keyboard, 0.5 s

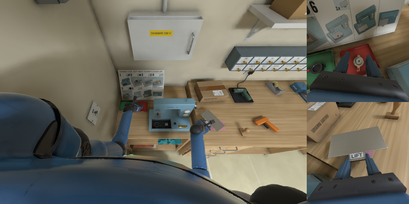R 413 822 314, 64 65 41, 54 0 -84, 44. L -129 884 536, 26 71 66, 90 7 -43, 48. Base. Head 15 57. Camera 1744, 0 84 54, 100 0 0

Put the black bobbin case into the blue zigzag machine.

R> x10 L> a26 r26 w2 k6 e22 j24 x3
